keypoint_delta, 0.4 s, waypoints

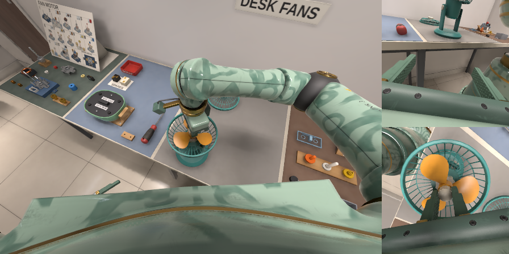R 5 413 223, 0 100 0, -36 0 93, 25. L -262 614 36, 80 7 59, 59 4 -80, 110. Base. Camera 624, 0 87 49, 100 0 0

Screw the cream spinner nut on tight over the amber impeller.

R500501500481501522518501478 L499500501501500497503500499 B500500501
